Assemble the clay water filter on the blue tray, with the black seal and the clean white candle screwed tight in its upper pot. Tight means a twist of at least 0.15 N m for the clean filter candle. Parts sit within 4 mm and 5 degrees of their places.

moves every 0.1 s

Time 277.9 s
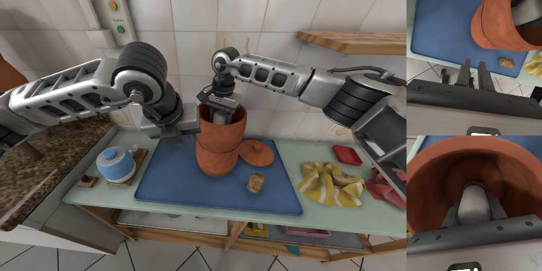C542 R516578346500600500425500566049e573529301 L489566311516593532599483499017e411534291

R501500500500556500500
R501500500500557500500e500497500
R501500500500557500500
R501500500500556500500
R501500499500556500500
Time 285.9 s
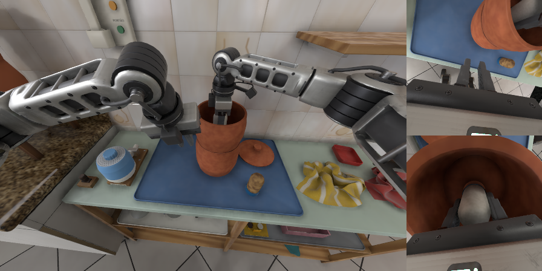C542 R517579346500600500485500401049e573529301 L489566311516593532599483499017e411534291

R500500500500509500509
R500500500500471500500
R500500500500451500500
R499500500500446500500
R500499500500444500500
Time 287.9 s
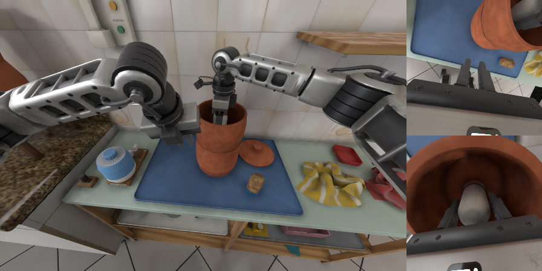C542 R516578346500600500523500597058e573529301 L489566311516593532599483499017e411534291

R500500500500502500460
R500500500500514500460
R500500500500528500460
R500501500500539500490
R500504500500545500490
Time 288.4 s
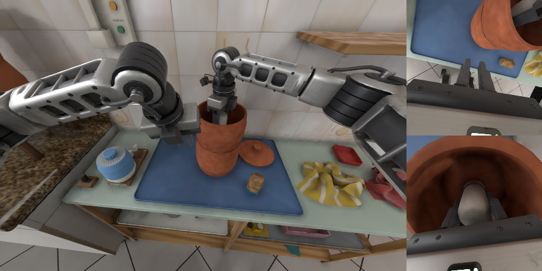C542 R516578346500600500563500578049e573529302 L489566311516593532599483499017e411534291

R500507500500548500490
R500510500500548500500
R500511500500548500500
R500512500500548500500
R500512500500548500500
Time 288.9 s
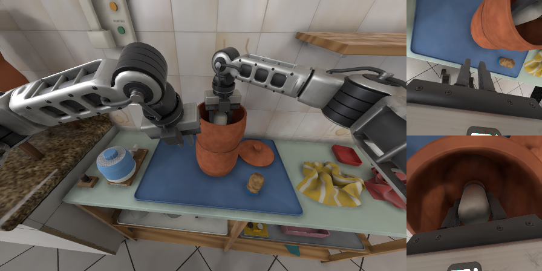C542 R516578346500600500600500500049e573530302 L489566311516593532599483499017e411534292

R500512500500548500500
R500513500500545500500
R500513500500539500500
R500512500500531500500
R500512500500524500500
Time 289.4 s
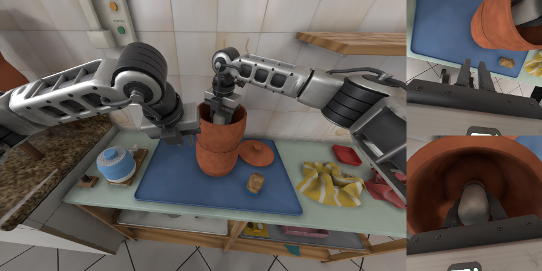C542 R516578346500600500576500434049e573530302 L489566311516593532599483499017e411534292

R500513500500520500500
R500513500500518500500
R500513500500518500500
R500512500500518500500
R500512500500518500500
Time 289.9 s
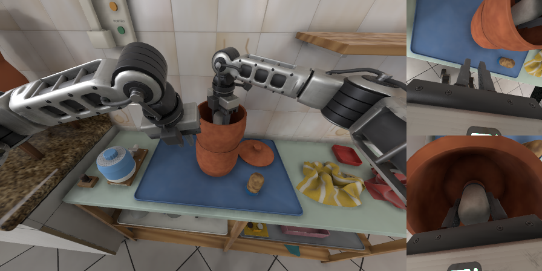C542 R516578346500600500549500413049e573530302 L489566311516593532599483499017e411534292

R500513500500519500500
R500513500500519500500
R500513500500519500500
R500512500500520500500
R500512500500521500500
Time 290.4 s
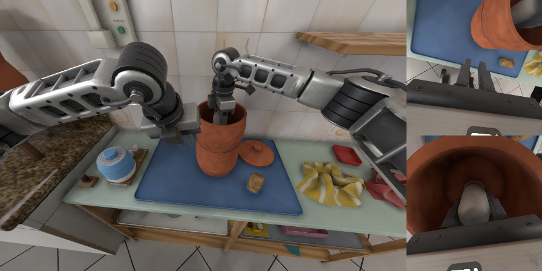C542 R516578346500600500518500402049e573530302 L489566311516593532599483499017e411534292

R501512500499519500500
R501513500499513500500
R501513500499509500500
R501512500499509500500
R500501501500498500500
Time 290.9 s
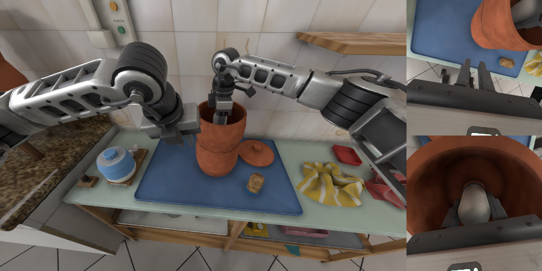C542 R516579346500600500502500400050e573531302 L489566311516593532599483499017e411534292

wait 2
R500500500500499500500
hold
R500502500
R500504500
R500506500
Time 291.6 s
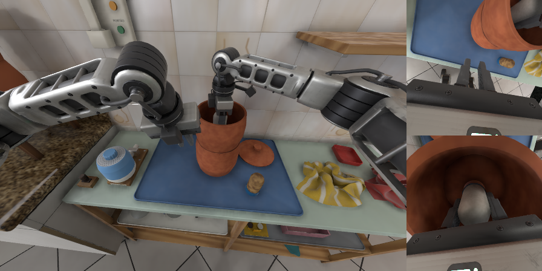C542 R516579346500600500505500400049e573530302 L489566311516593532599483499017e411534292

R500506501500497500500
hold
hold
R500506500500497500513
R500505500
hold
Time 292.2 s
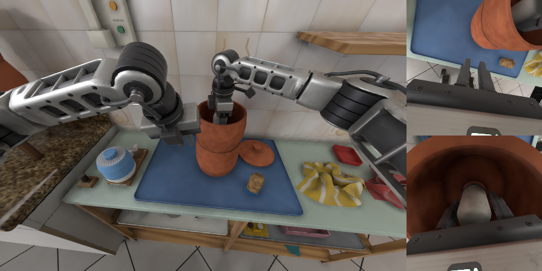C542 R516580346500600500507500400062e573531301 L489566311516593532599483499017e411534291

R500496500
R500486500
R500475500
R500464500
R501458499501499500500
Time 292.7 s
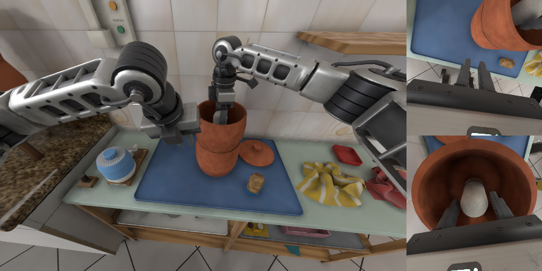C542 R516570346500600500508500400062e572526302 L489566311516593532599483499017e411534291

R505463497506496500500
R510474494511492500500
R515483491513489500500
R517487489514488500500
R520491486513488499500
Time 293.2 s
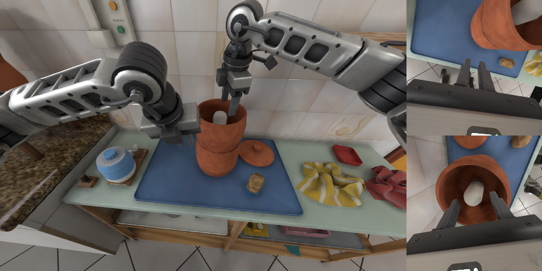C542 R522556342498598519523519405062e584520297 L489566311516593532599483499017e411534291

R524494483512487499500
R528497481511486498500
R531501480510485497500
R534506480508484496500
R536512481505484495500
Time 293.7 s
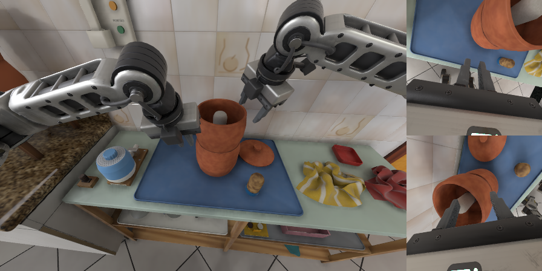C542 R537555332494592538548536420062e605523285 L489566311516593532599483499017e411534291

R536520487503484493500
R533526494501483493500
R529533503500483493500
R525538511501483492500
R521542519501483492500
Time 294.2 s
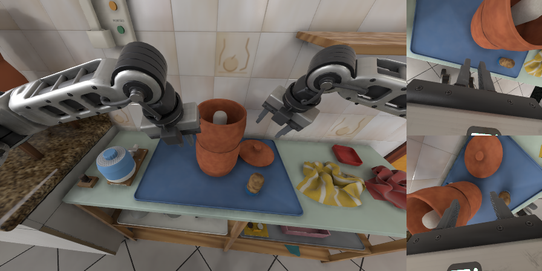C542 R554571331494592539575530441062e618530271 L489566311516593532599483499017e411534291

R518545523500483491500e501510499
R516546525499484490500
R514545527499485490500
R512546528500486489500
R510545528501486488500
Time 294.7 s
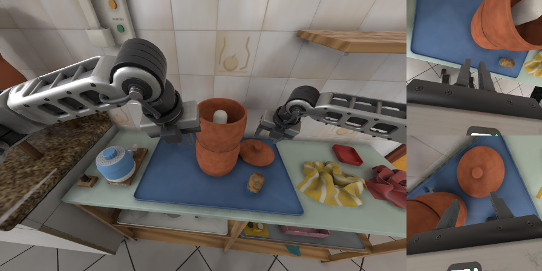C542 R563594345500593537593514465062e615536274 L489565311516593532599483499017e411533291

R508539525502487489500
R506531521503490491500
R504522515502493493500
R503514509502495495500
R501507504
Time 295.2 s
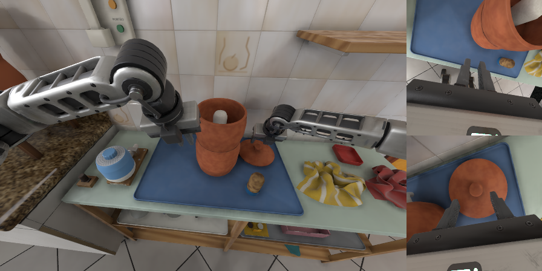C542 R566610354507591540598500482062e609542280 L489565311516593532599483499017e411533291

hold
hold
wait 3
R500499501
hold
hold
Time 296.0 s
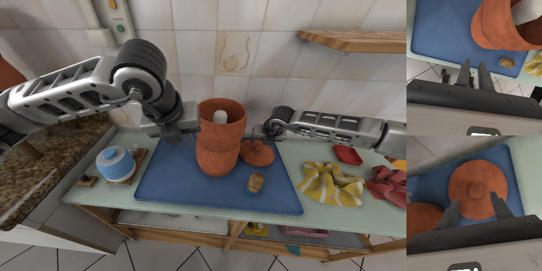C542 R566610355508591541598500482062e609542280 L489565311516593532599483499017e411533291

hold
R502510504
R503521508
R504527510499501500500
R504526511e489508507
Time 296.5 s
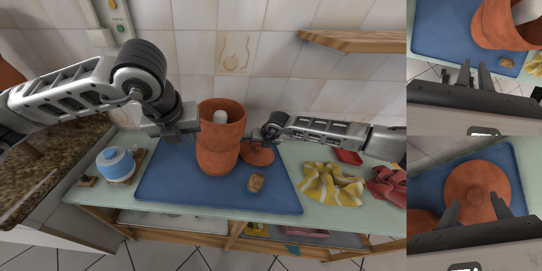C542 R567617358508591540598500482062e606545282 L489565311516593532599483499017e411533291

R502521509
R501515506
hold
R500502501
hold
R500500500500500500460
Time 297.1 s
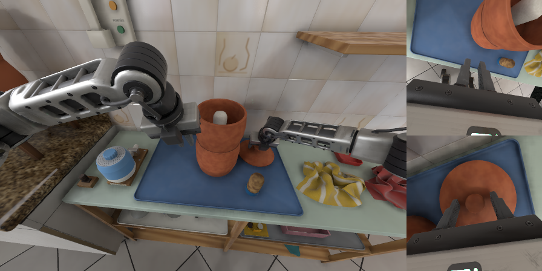C542 R568625361508591540598500481062e603548284 L489566311516593532599483499017e411534291

R500500500500500500460
R500500500500500500460
R499499500500500500465
hold
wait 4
R500488498
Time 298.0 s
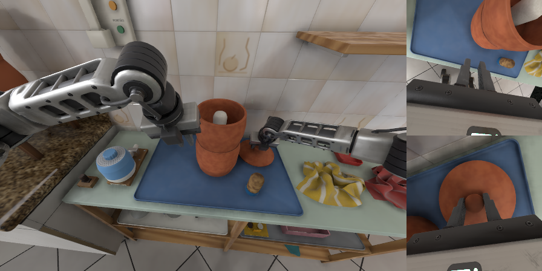C542 R568625361508591540598500481035e603548284 L489566311516593532599483499017e411534291

R500475494
R501462487
R501455477501500500500
R500453472
R499455470
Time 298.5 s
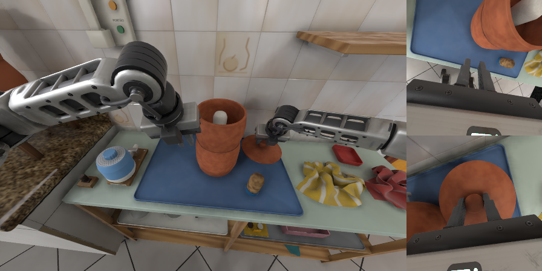C542 R568606351508591541598500482035e611541277 L489566311516593532599483499017e411534291

R498457468
R497456467e515483482
R496457467e514481483
R494457468
R492458469
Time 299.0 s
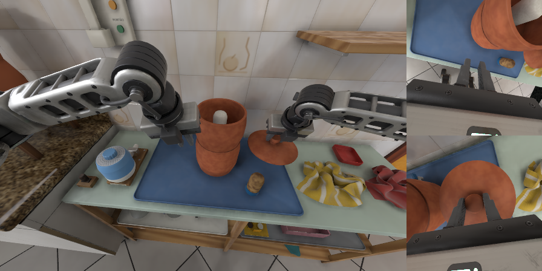C542 R566584334508591540598500482035e619531268 L489566311516593532599483499017e411534291

R490456470
R489455471
R488454474
R487453478
R484452484
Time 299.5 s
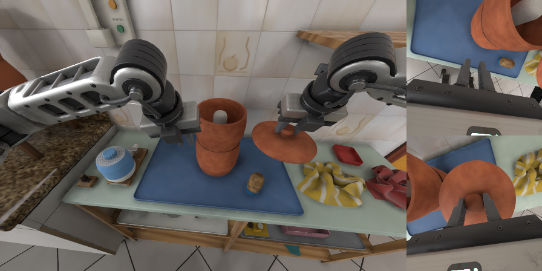C542 R560561320508591540598500481035e620524267 L489566311516593532599483499017e411534291

R477455495e483477521
R469461506e475476529
R462473518e468480534
R458486526e463486535
R458495530e461491533
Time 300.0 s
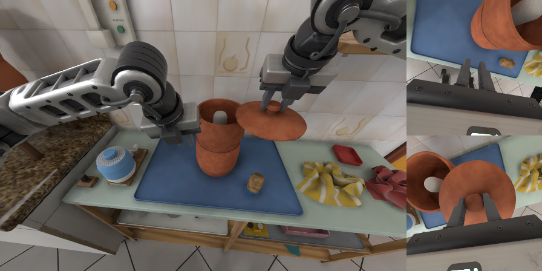C542 R546545323508591540598500481035e605514282 L489566311516593532599483499017e411534291

R458500531e461494529
R459503532e461496525
R461504532
R466504528
R472504524
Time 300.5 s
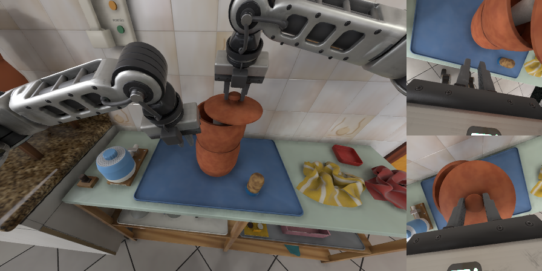C542 R523547341508591540598499481035e585512295 L489566311516593532599483499017e411534291

R480503517
R488501511
R494499505
hold
hold
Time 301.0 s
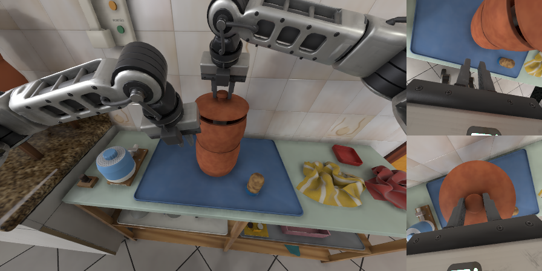C542 R516549347508591541598500482035e577513298 L489566311516593532599483499017e411534291

hold
hold
R501502501
R501507502
R501510502
R500509501
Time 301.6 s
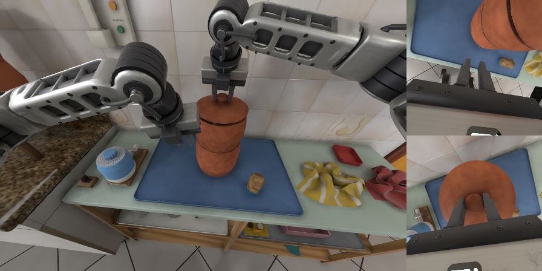C542 R517552348508591541598500481035e578515298 L489566311516593532599483499017e411534291

R500508499
R500506499
R500503499
hold
hold
R499502500500500500527 L493500495
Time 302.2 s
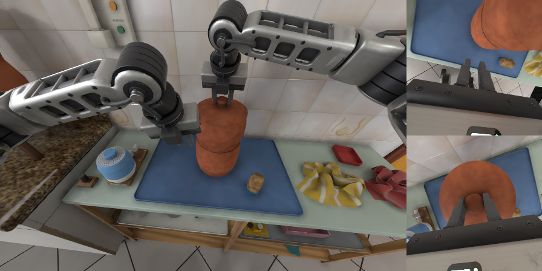C542 R517554348508591541598500481035e578516299 L489566311516593532599483499017e411534291

L486500489
R500500499 L482500487
R500497498 L482500487
R500489495 L482500486
R499481491 L482500486
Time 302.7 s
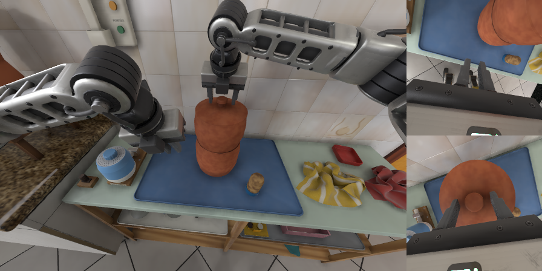C542 R516553346508591541598500481062e578515298 L480566304516593532599483499017e402535286

R501473484500500501500 L485500489
R507471478499500501500 L489500491
R518480473498499502500 L494500495
R528492469498499503500
R534499467498500504500
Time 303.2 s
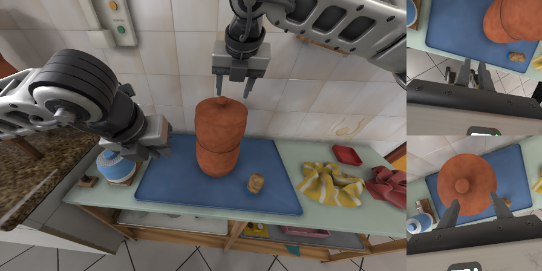C542 R523542334505592540598503482062e588511294 L475566301517593532599483499017e397535282

R536502467498500505500
R535504468498499504500
R533504469497499504500
R529504473497499503500
R523503479498499503500
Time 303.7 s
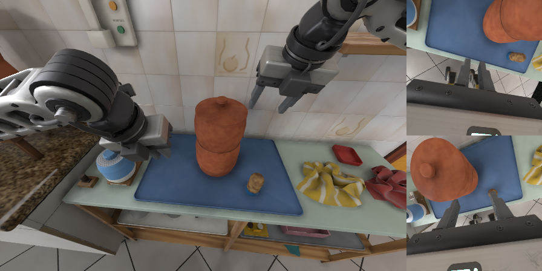C542 R541543317497593537598510483062e608516280 L475566301516593532599483499017e397535282

R516502485
R510502491499500501500
R505501496
hold
hold
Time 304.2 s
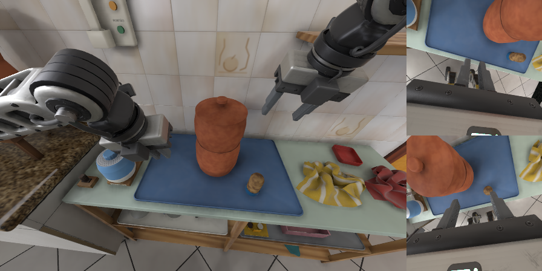C542 R546544313495593536598512484062e614518275 L475566301516593532599483499017e397535282

hold
L500500500500500500540
L500500500500500500540
L500500500500500500524
hold
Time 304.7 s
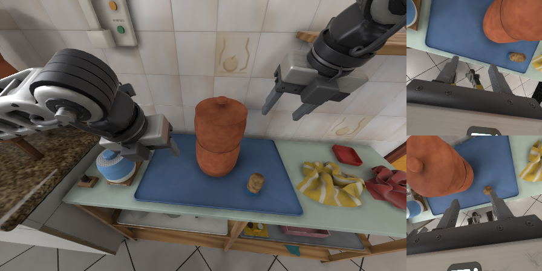C542 R546544313495593536598512484062e614518275 L475566301516593532599483499062e397535282

hold
hold
hold
hold
hold
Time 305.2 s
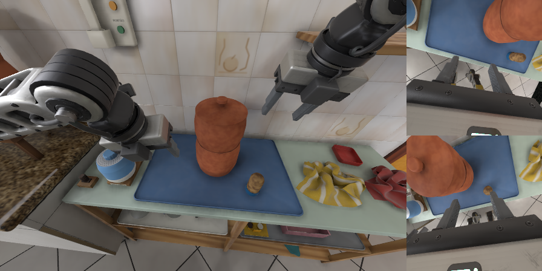C542 R546544313495593536598512484062e614518275 L475566301516593532599483499062e397535282

hold
hold
hold
hold
hold
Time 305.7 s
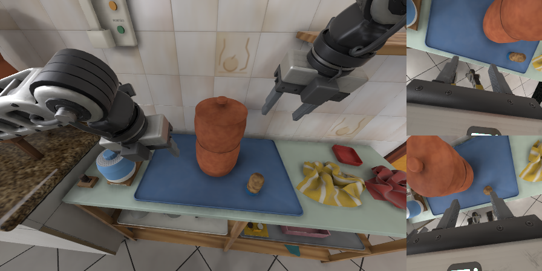C542 R546544313495593536598512484062e614518275 L475566301516593532599483499062e397535282

done
